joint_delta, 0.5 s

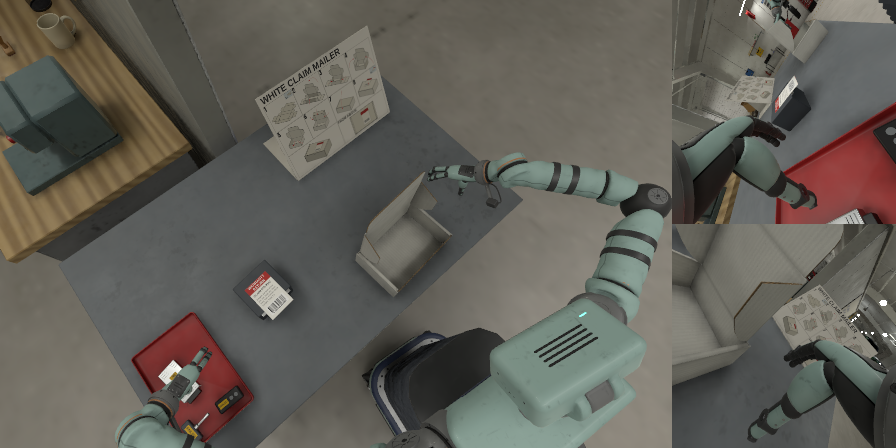R joints 75 88 -65 111 95 -42 26, 561 -261 928, 14 9 -99, 83 53 16, 81, tips 13 -11 103, 18 89 104, 4 90 105. L joints 30 65 25 60 134 -120 -43, 492 563 902, 25 -7 -97, -47 86 -18, 75, tips 13 5 104, 18 -83 105, 3 -83 105. Torso joints 175. Base. Camera 316 273 1887, 30 -20 -93, -53 -85 0

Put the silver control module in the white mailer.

R500500500500500500500499t500500500i500500500m500500499 L511468586443355542217501t500500500i500500500m500500500 B500500500
